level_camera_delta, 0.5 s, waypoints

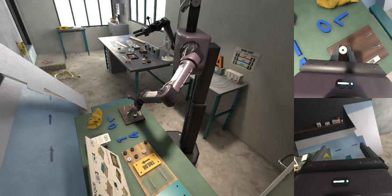R -96 290 1404, -93 29 -21, -22 2 98, 110. L -131 798 935, -57 82 10, 17 0 98, 24. Base. Camera 878, 1 57 82, 100 -2 0

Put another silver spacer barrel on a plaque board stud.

R500500500 L500507500500500500491 B500500500
